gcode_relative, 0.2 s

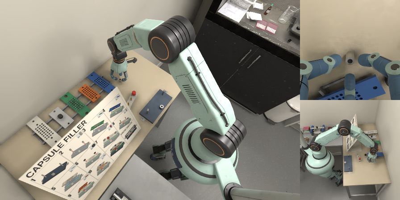R 318 -471 47, 1 0 -100, 27 96 0, 30, tips 0 -23 147, 20 11 147, -20 11 147. Base. Camera 335 93 812, -19 -45 -87, -98 17 13

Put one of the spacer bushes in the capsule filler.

G91 G1 X0.0 Y0.0 Z-13.2 A0.0 B0.0 C0.0 S29.7
